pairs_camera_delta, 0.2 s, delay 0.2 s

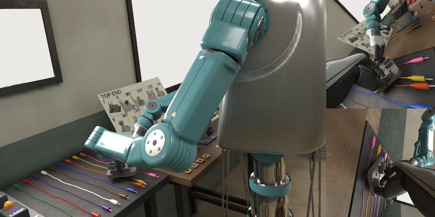R -150 190 1083, -63 75 20, 1 26 -97, 0, tips 15 41 124, 17 52 125, 6 45 63. L -150 215 989, 10 88 47, 4 47 -88, 0, tips 15 -39 124, 21 -51 124, 4 -51 126. Base. Camera 498, -10 -96 -26

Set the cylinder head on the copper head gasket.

R: position x=+7 y=-14 z=+4 rotation rx=+0.1 ry=+0.9 rz=+0.3 thumb thumb_x=+3 thumb_y=+20 thumb_z=-9 index index_x=+3 index_y=-19 index_z=-9 middle middle_x=+0 middle_y=-1 middle_z=+1 | L: position x=+5 y=-14 z=+4 rotation rx=+0.2 ry=+1.2 rz=+0.3 grip=+1 thumb thumb_x=+2 thumb_y=-20 thumb_z=-8 index index_x=-1 index_y=+10 index_z=-5 middle middle_x=+1 middle_y=+9 middle_z=-4 | base forward=+0 left=+0 turn_left=+0.0
